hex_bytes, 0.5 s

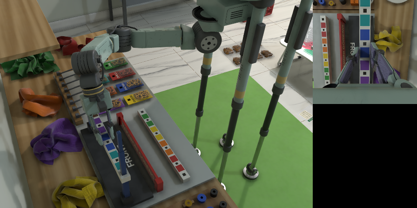R -163 794 707, 17 93 -34, -89 0 -45, 27. Base. Camera 1742, 0 68 73, 100 0 0

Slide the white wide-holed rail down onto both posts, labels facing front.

7D17F0880800800800A88800800800
